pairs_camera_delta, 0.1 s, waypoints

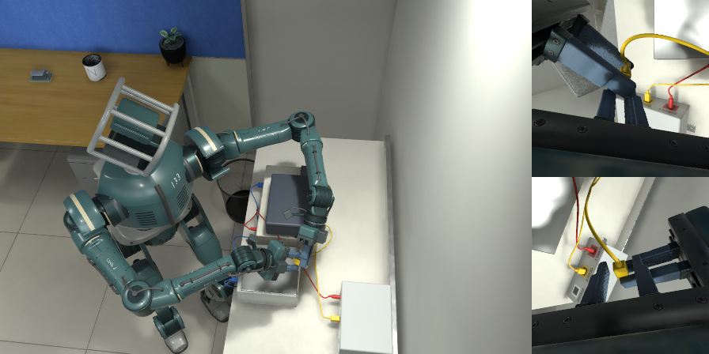R 94 257 1611, 75 13 65, 38 -89 -25, 34. L 117 259 1604, -21 96 19, 42 -9 90, 13. Base. Camera 1680, -4 -61 -79

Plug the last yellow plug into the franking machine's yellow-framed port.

R: position x=+1 y=+1 z=+0 rotation rx=+0.0 ry=+0.1 rz=+0.1 grip=+1 | L: position x=-2 y=+0 z=-1 rotation rx=+0.7 ry=-0.2 rz=-0.1 grip=-13 | base forward=+0 left=+0 turn_left=+0.0
